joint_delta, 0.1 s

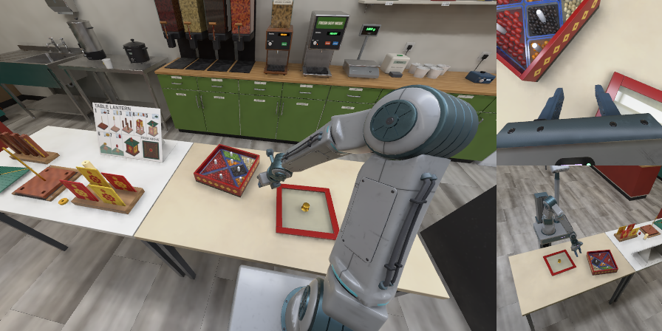R joints 18 27 41 128 -69 12 52, 508 165 954, 37 22 -90, 50 -86 -1, 52. Torso joints 551. Base. Camera 4 163 1565, 70 12 -71, 17 -99 0

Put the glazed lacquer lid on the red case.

R573478491545486455467500 B500500500
